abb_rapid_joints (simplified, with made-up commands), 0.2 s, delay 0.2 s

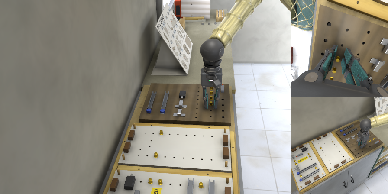R joints 143 51 36 122 -67 -68 -30, 609 -279 56, 0 0 -100, 99 -15 0, 24. Torso joints 546. Base. Camera 770 837 777, 8 -85 -52, -100 -4 -9
MoveAbsJ [143.0,50.6,36.1,121.9,-66.9,-68.3,-30.1], v10, fine, tool0;
g_MoveTo 24.2;
Set_torso [546.2];
Set_base [0.0,0.0,0.0];

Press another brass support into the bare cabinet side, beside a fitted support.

MoveAbsJ [142.9,50.6,35.9,122.0,-67.0,-68.1,-30.1], v10, fine, tool0;
g_MoveTo 0.2;
Set_base [0.1,0.0,0.0];
